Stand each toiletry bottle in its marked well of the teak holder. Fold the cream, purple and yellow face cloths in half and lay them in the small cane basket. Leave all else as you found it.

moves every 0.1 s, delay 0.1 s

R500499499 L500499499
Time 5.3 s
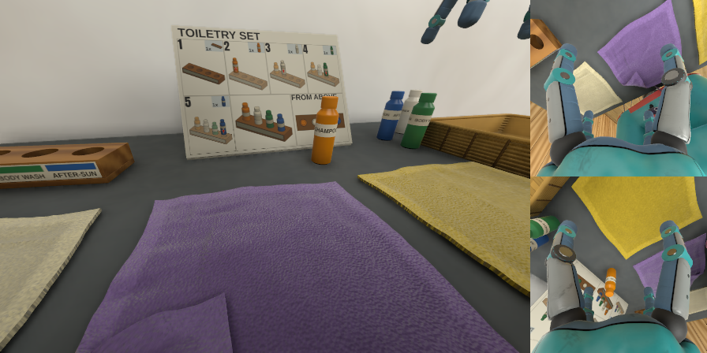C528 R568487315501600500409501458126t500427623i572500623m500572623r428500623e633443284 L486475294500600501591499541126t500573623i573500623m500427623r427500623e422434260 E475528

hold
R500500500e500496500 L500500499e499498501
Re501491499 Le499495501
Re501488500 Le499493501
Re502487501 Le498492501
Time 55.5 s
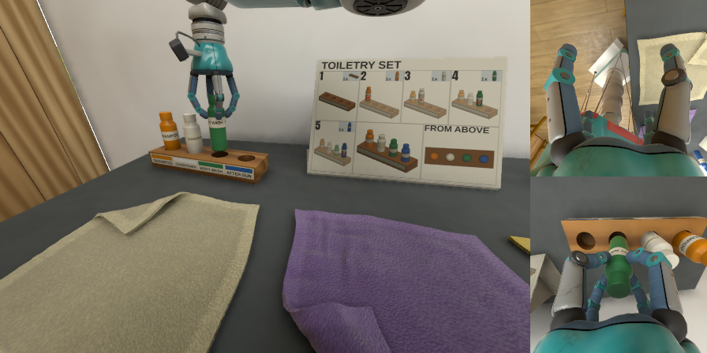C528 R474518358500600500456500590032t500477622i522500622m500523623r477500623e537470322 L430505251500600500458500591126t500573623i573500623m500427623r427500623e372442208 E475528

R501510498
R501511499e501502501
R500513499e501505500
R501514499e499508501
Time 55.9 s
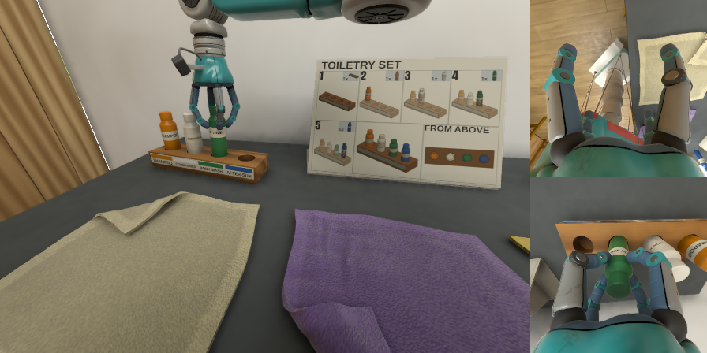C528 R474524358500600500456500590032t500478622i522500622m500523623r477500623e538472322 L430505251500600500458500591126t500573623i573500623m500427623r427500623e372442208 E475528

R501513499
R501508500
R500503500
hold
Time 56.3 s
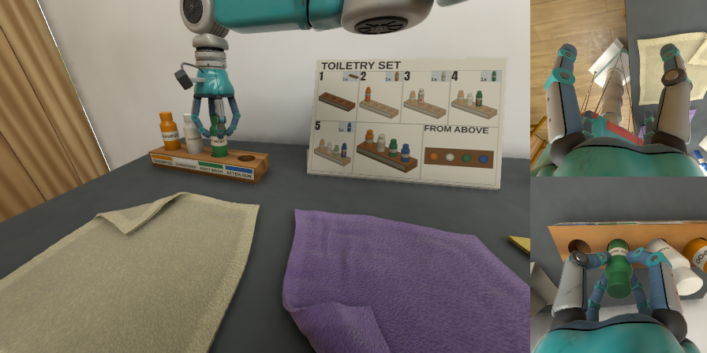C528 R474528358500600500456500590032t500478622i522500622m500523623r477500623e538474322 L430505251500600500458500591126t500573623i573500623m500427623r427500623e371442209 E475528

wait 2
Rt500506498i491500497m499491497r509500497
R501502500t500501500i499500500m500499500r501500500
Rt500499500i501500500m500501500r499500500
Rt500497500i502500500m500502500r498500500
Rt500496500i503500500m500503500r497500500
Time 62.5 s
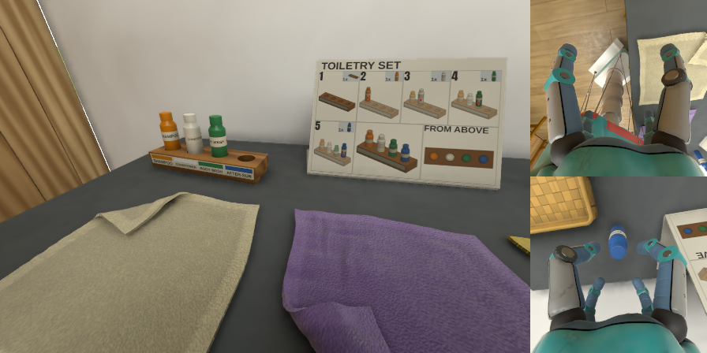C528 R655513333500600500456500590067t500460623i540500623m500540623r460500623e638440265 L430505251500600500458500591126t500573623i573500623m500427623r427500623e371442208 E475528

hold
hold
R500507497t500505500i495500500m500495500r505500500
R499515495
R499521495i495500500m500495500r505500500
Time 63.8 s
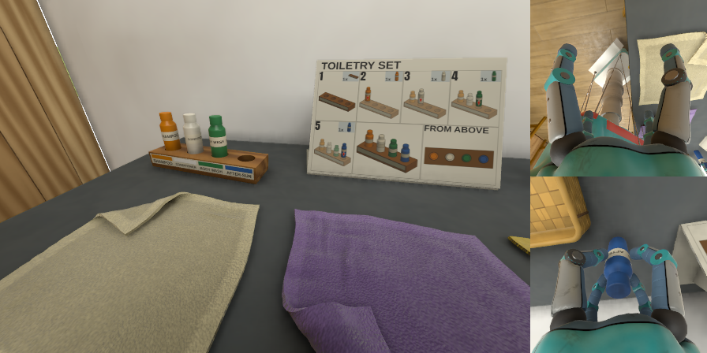C528 R654532331500600500456500590042t500473623i528500623m500528623r472500623e638443269 L430505251500600500458500591126t500573623i573500623m500427623r427500623e371442208 E475528

Rt500504500i495500500m500495500r505500500
Rt500504500i495500500m500499500r501500500
Rt500499500i497500500
R500498500t500504498i494500497m500492497r508500497
R500495500t500508496i488500495m500485494r514500494
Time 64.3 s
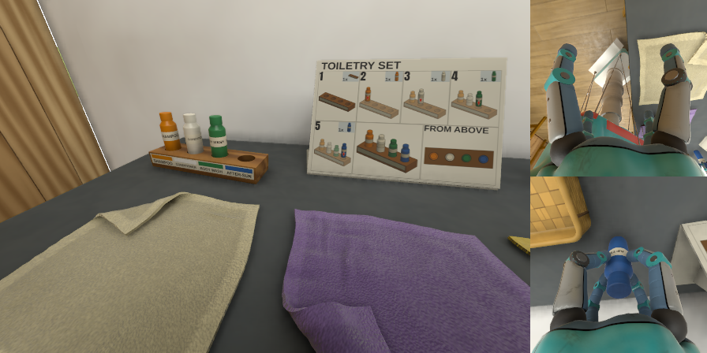C528 R654532331500600500456500590036t500476623i523500623m500525624r475500623e638443269 L430505251500600500458500591126t500573623i573500623m500427623r427500623e371442208 E475528

R500487499i489500495r514500495
R498477499m500487495
R494465499
R490454500
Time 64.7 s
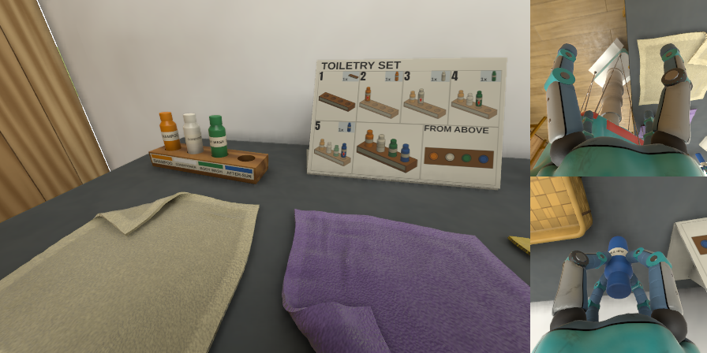C528 R653525332500600500456500590033t500477622i522500623m500524623r476500623e638442267 L430505251500600500458500591126t500573623i573500623m500427623r427500623e371442208 E475528

R488449501t500508497i488500495m500486495r514500495e500494485
R486448501t500509497i486500494m500484494r515500494
R485448500t500511496i485500493m500483493r517500493
R483450500
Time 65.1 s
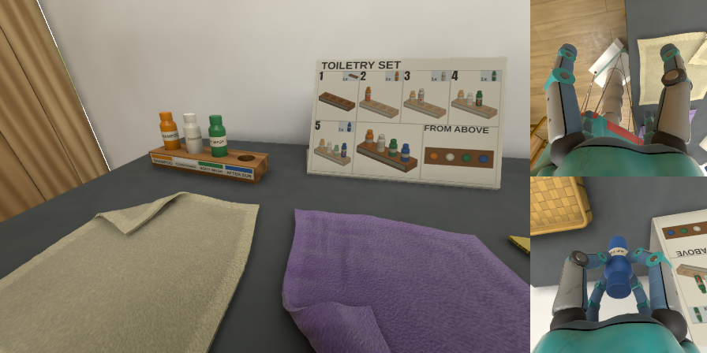C528 R647501332500600500456500590032t500478622i522500623m500523623r476500623e638438260 L430505251500600500458500591126t500573623i573500623m500427623r427500623e371442208 E475528

R477457502
R469469504
R459486505499500501500
R452501506
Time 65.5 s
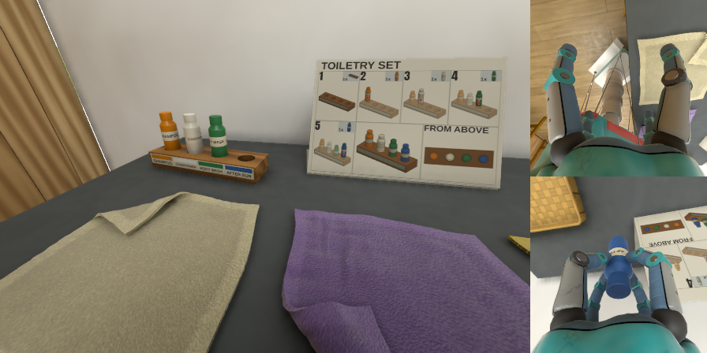C528 R634488334500600500456500590032t500478623i522500622m500523623r476500623e637437261 L430505251500600500458500591126t500573623i573500623m500427623r427500623e371442208 E475528

R449508506
R449509507
R449509507
R449509506
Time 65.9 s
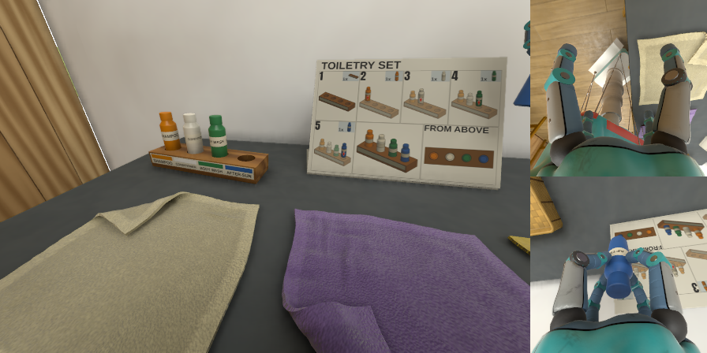C528 R612492337500600500456500590032t500478623i522500622m500523623r476500623e637439268 L430505251500600500458500591126t500573623i573500623m500427623r427500623e371442208 E475528

R450508506
R450508506
R450509507499500500500
R449509506
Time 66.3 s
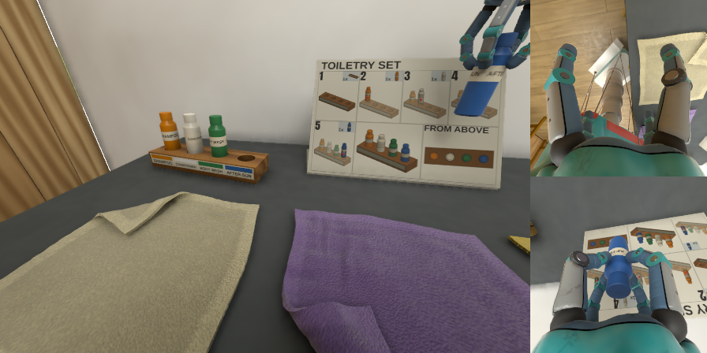C528 R590496340500600500456500590032t500478623i522500622m500523623r476500623e634446283 L430505251500600500458500591126t500573623i573500623m500427623r427500623e371442208 E475528

R449509506
R450508506500500501500e480519539
R450508507
R449508506
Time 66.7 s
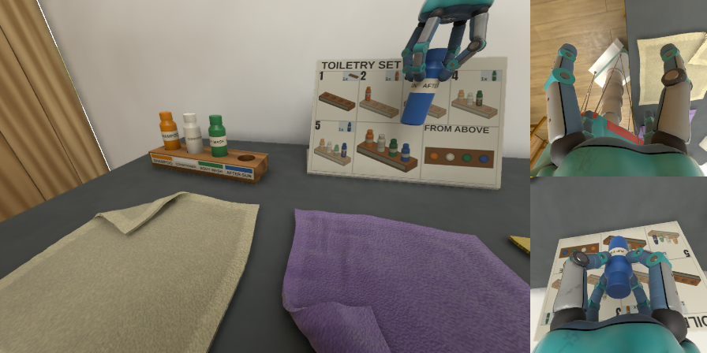C528 R567500343500600500456500590032t500478623i522500622m500524623r476500623e626455300 L430505251500600500458500591126t500573623i573500623m500427623r427500623e371442208 E475528

R449509506
R450509506
R450508506
R449508506499500501500
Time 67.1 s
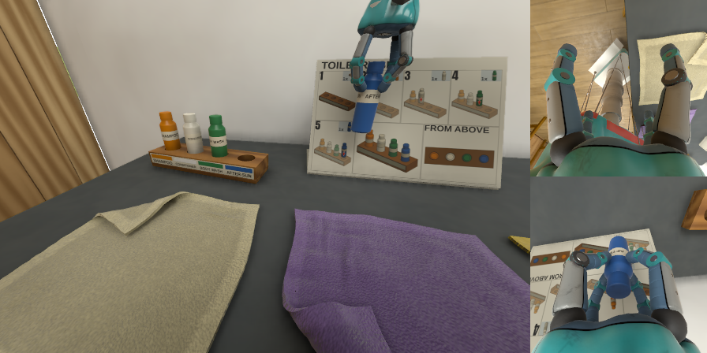C528 R545505346500600501456500590032t500478623i522500622m500524623r476500623e610462315 L430505251500600500458500591126t500573623i573500623m500427623r427500623e371442208 E475528

R449508506
R450509506
R450508506
R450508506m499483493e454506514
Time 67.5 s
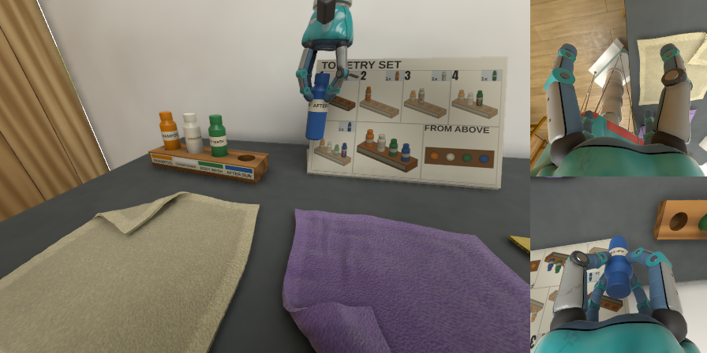C528 R522509348500600500456500590032t500478623i522500622m500524623r476500623e591468325 L430505251500600500458500591126t500573623i573500623m500427623r427500623e371442208 E475528

R449508506500501500500i485500494m499483493e450503511
R450508506m499483493
R452508506m499483493
R456509505m499483493
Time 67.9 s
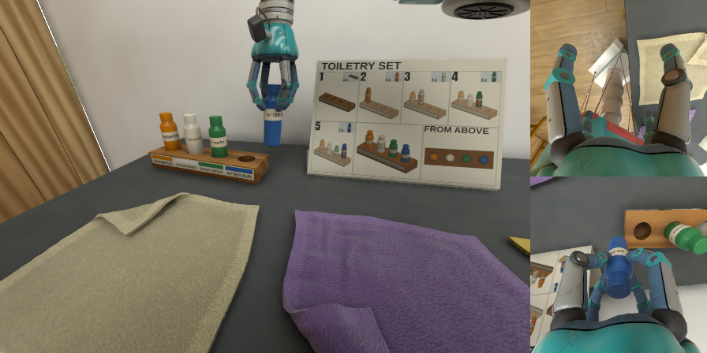C528 R501514351500600500457500590032t500478623i522500623m500523623r476500623e569470328 L430505251500600500458500591126t500573623i573500623m500427623r427500623e372442208 E475528

R468508503m499483493
R482508501m499483493
R493504500m498483493
R498500500m498483493
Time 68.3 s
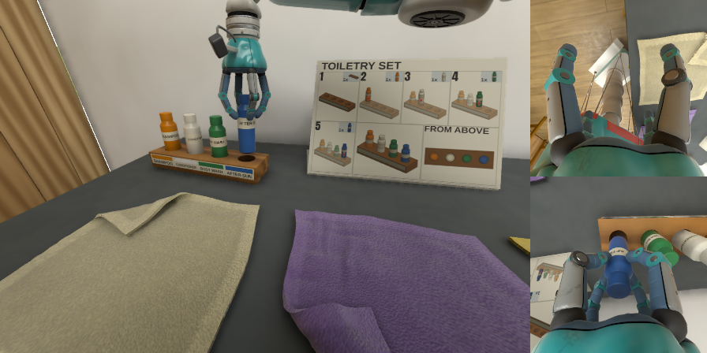C528 R491517352500600500456500590032t500478623i522500623m500523623r476500623e559472327 L430505251500600500458500591126t500573623i573500623m500427623r427500623e371442208 E475528

Rm498483493
R500498499m498483493
Rm498483493
Rm498483493
Rm498483493
Rm498483493
R501498499m498483493
Rm498483493
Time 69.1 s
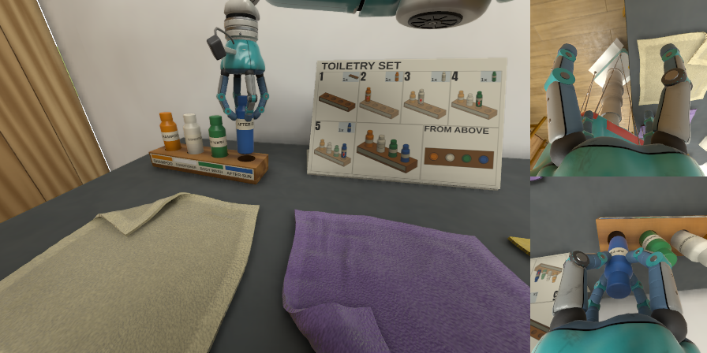C528 R491517353500600500456500590032t500478623i522500623m500523623r476500623e559472327 L430505251500600500458500591126t500573623i573500623m500427623r427500623e372442208 E475528

R501498499m498483493
Rm498483493
Rm498483493
Rm498483493
R501501497m498483493
R501505495m498483493
R502508495m498483493
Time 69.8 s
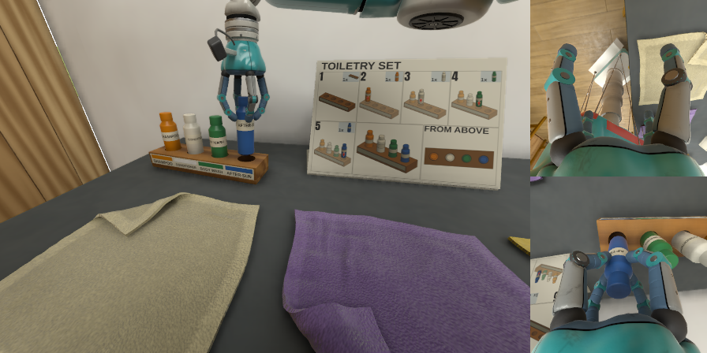C528 R491519352500600500456500590032t500478623i522500623m500523623r476500623e560473328 L430505251500600500458500591126t500573623i573500623m500427623r427500623e372442208 E475528

R501509498m498483493
R501511499m498483493
R500513499m498483493
R500513499m498483493
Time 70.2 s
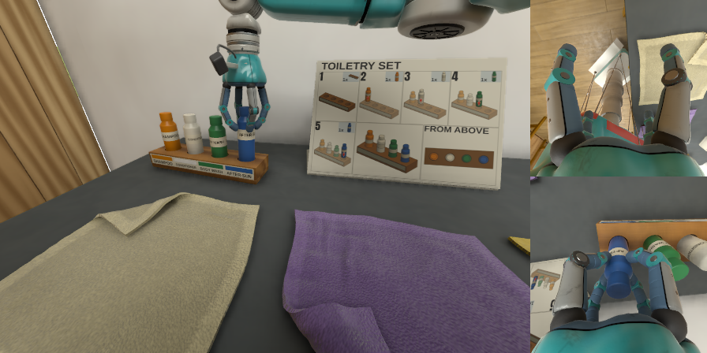C528 R491524351500600500456500590032t500478623i522500623m500523623r476500623e560476327 L430505251500600500458500591126t500573623i573500623m500427623r427500623e372442208 E475528

R500512499m498483493
R500507499m498483493
R500502499m498483493
Rm498483493
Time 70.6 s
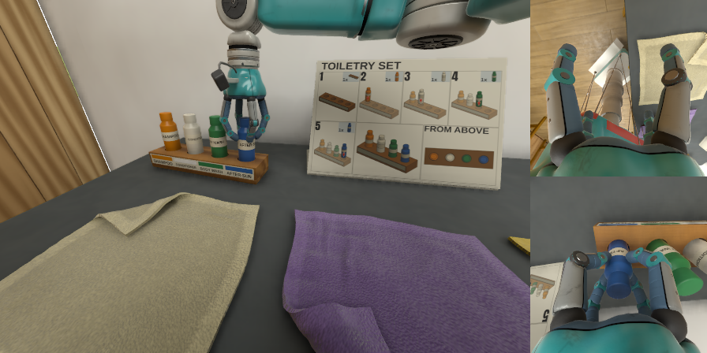C528 R491528351500600500456500590032t500478623i522500623m500523623r476500623e560478327 L430505251500600500458500591126t500573623i573500623m500427623r427500623e371442208 E475528

Rm498484493
R501499500m498484493
Rt500505498i492500497m499491497r509500497
Rt500501500i499500500m500499500r501500500
Rt500498500i501500500m500501500r499500500
Rt500497500i503500500m500503500r497500500
Rt500496500i504500500m500503500r496500500
Rm500504500
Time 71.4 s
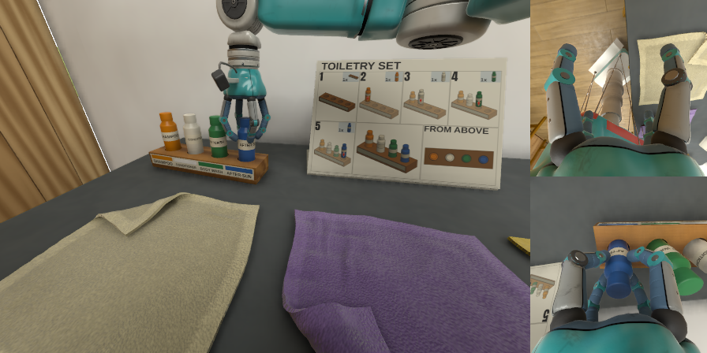C528 R491528351500600500456500590037t500475623i525500623m500526623r474500623e560478327 L430505251500600500458500591126t500573623i573500623m500427623r427500623e372442208 E475528

R500498499
hold
Rm500500499r501500500
R500491499t500491500i509500500m500508500r492500500 L501501505500502500500
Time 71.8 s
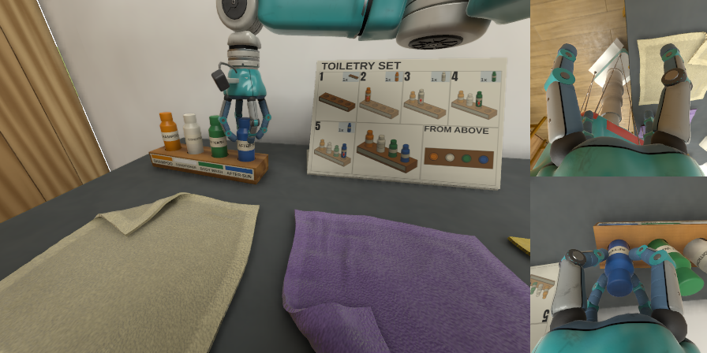C528 R491528351500600500456500590043t500473623i527500623m500529623r471500623e560478327 L430505251500600500458500591126t500573623i573500623m500427623r427500623e372442208 E475528

R500480499 L501504514500504500500
R501467496m500507500 L502507525500508500500
R501457489500501500500e502476501 L503510535500511500500
R501462475500505500500 L504513542500513500500
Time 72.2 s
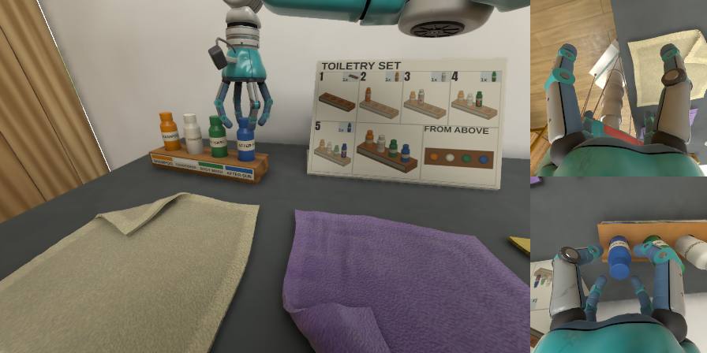C528 R491518350500600500456500590058t500464623i535500623m500536623r464500624e560474328 L430508259501600500466500594126t500573623i573500623m500427623r427500623e372444214 E475528

R502479459500509499500 L503514545501514500500
R502495450499512499500 L503514545501514501500
R502503447499513500500 L504514545501514501500
R502507446500513500500 L504513544501514500500e516512530
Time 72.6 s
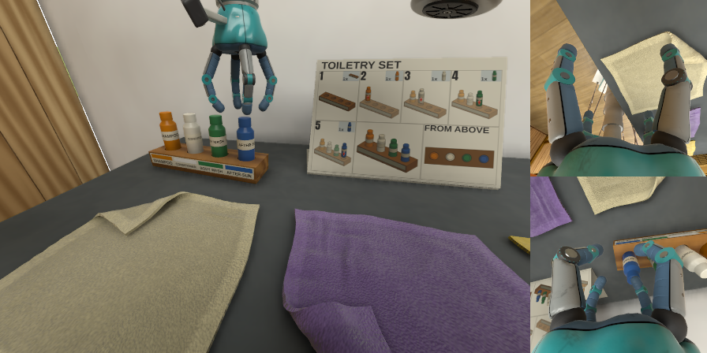C528 R492511329500600500472500596059t500464623i536500623m500537623r463500623e564470328 L432515281500600500489500599126t500573623i573500623m500427623r427500623e379451233 E475528

R502509446500513499500 L503513541501513500500e517510527
R502510446499513499500 L502510533501511500500
R502510446499513500500 L502506524500508500500
R502509447500512500500 L502503514500504500500
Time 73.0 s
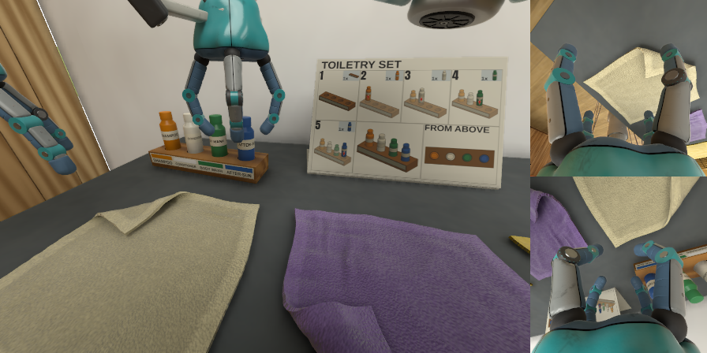C528 R493515309500600500488500599059t500464623i536500623m500537623r463500623e563472328 L433519295500600500504500600126t500573623i573500623m500427623r427500623e384454241 E475528

R502509449500512499500
R501507457499510499500 L500499500501500500500
R501504469499507500500
R501502482500504500500
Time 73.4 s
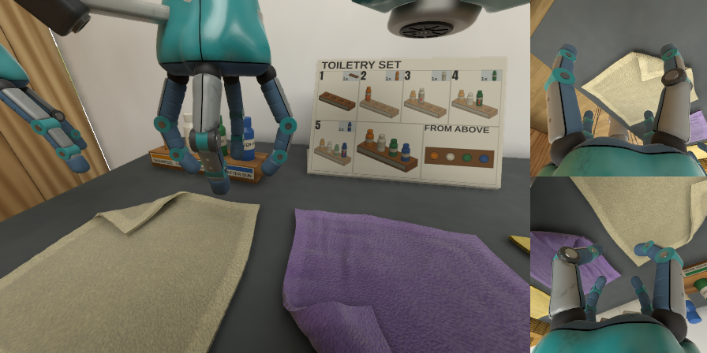C528 R494519288500600500505500600059t500464623i536500623m500537623r463500623e555475327 L433520298500600500506500600126t500573623i573500623m500427623r427500623e386456244 E475528

R501501493500502500500
R500499498
hold
hold
Li502500499r498500499
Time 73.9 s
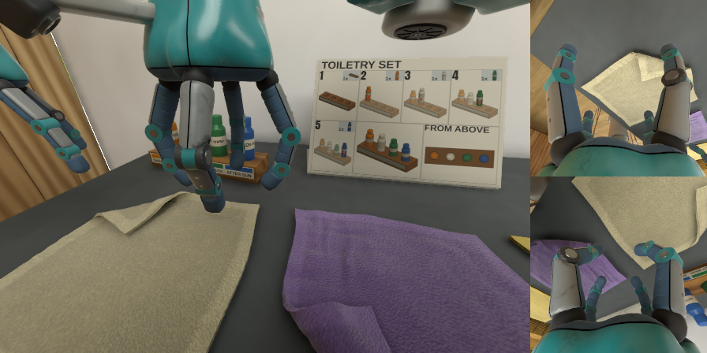C528 R494520286500600500507500600059t500464623i536500623m500537623r463500623e554475327 L433520298500600500506500600126t500573623i573500623m500427623r427500623e386456244 E475528

Li508500496r492500496
Li514500492r486500492
Li519500488r481500488
Li515500491r485500491
Li511500492r489500492
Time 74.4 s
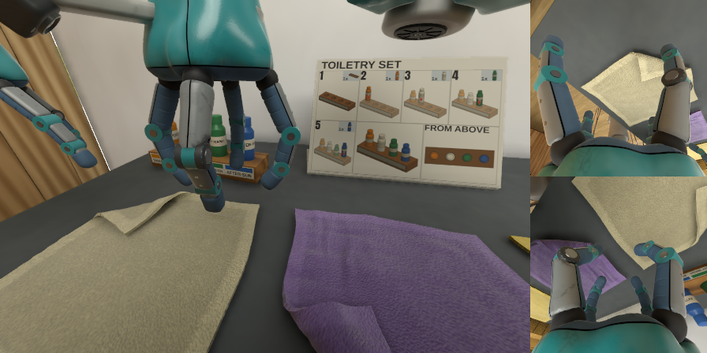C528 R494520286500600500507500600059t500464623i536500623m500537623r463500623e554475327 L433520298500600500506500600126t500573623i590500613m500427623r410500613e386456244 E475528

hold
Li503500497r497500497
hold
Rt500497501i505500501m500502501r496500501
Rt500488503i517500502m500512503r485500501
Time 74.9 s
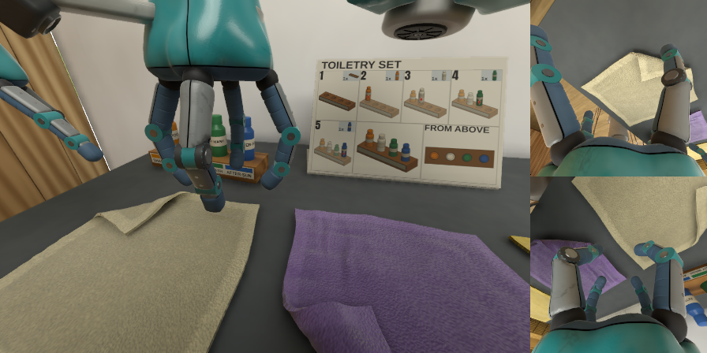C528 R494520286500600500507500600060t500464623i536500623m500537623r463500624e554475327 L433520298500600500506500600126t500573623i596500609m500427623r404500609e386456244 E475528

Rt500476503i542500496m500524503r463500498
Rt500472500i552500486m500531499r453500491
Rt500476497i538500487m500526497r457500485
Rt500485497i524500487r479500490
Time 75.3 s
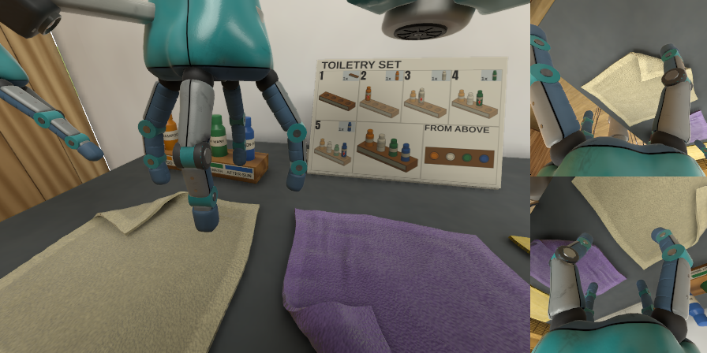C528 R494520286500600500507500600111t500438626i580500619m500562626r424500622e554475327 L433520298500600500506500600126t500573623i596500608m500427623r404500608e386456244 E475528

Rm500507498r489500492
Ri506500495r492500494
Rt500501500m500499500 Lt500499500m500501500
R499504499t500510500m500491500 L502504498t500491500m500509500
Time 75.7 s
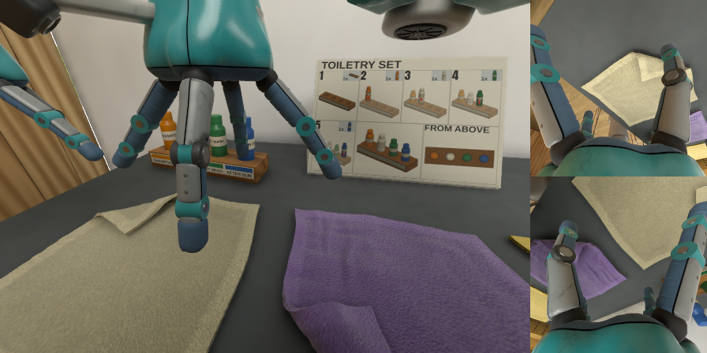C528 R494520286500600500507500600126t500427623i595500610m500573623r406500610e554475327 L433520298500600500506500600126t500573623i596500608m500427623r404500608e386456244 E475528

R496513500t500512500m500488500 L505512497t500488500m500512500
R493522501t500511499m500489499 L507521496t500489500m500511500
R491527501500499500500t500505500m500499500 L509527496500499500500t500496500m500501500
R491526500i503500498m500495501r501500501 L509526496t500491502i499500501m500515502r501500501
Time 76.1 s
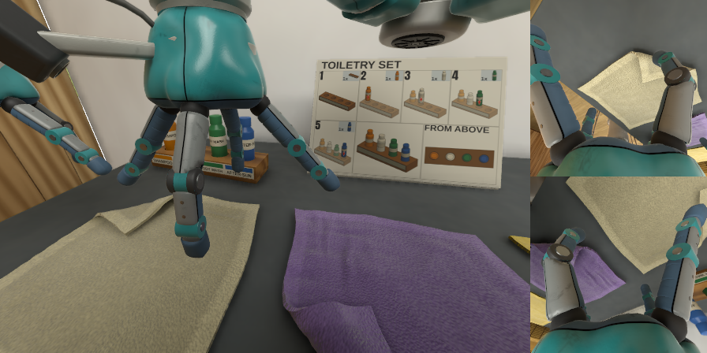C528 R492527287500600500506500600107t500440623i593500612m500560623r403500608e553480326 L435527297500600500506500600108t500560623i596500608m500439623r404500608e387460246 E475528

R494520500t500497500i504500497m500497500r501500500 L507519496t500502500i501500500m500503500r499500500
R497511499t500500499 L505511497t500500499
R499504499t500503499 Lt500501498
Rt500504500i501500499m500496500 L501500499t500487500i497500503m500520499r503500503
